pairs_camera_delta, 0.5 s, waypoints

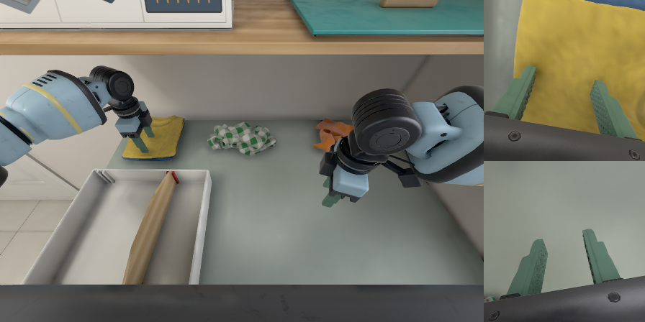R 200 73 423, 1 62 79, -32 75 -58, 40. L -320 -66 620, 0 61 79, -2 -79 61, 60. Base. Head 0 52. Camera 1278, 0 -61 -79

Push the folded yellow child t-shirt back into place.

R: position x=+0 y=+0 z=+0 | L: position x=-12 y=+22 z=-13 rotation rx=-0.3 ry=+1.0 rz=+1.3 grip=+1 | base forward=+0 left=+0 turn_left=+0.0
